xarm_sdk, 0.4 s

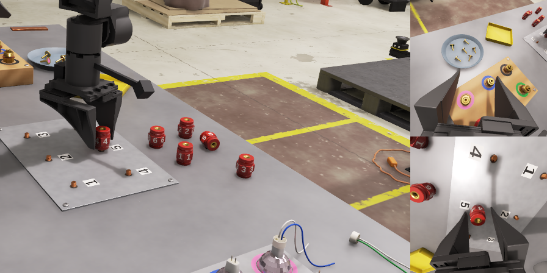R 384 -157 28, -1 -2 -100, -82 -58 2, 50. L 315 352 109, 64 -45 -62, -57 -82 2, 75. Camera 60 -1019 454, 48 78 -40, 87 -47 12
right.set_servo_cartesian([384.0, -156.8, 27.6, 179.0, -0.4, -54.6])
right.set_gripper_position(565)
left.set_servo_cartesian([315.1, 351.7, 109.5, 178.5, -51.6, -33.4])
left.set_gripper_position(850)

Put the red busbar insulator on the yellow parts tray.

right.set_servo_cartesian([382.8, -152.7, 34.1, 180.5, 3.0, -68.5])
left.set_servo_cartesian([315.2, 351.6, 109.5, 178.5, -51.6, -33.5])
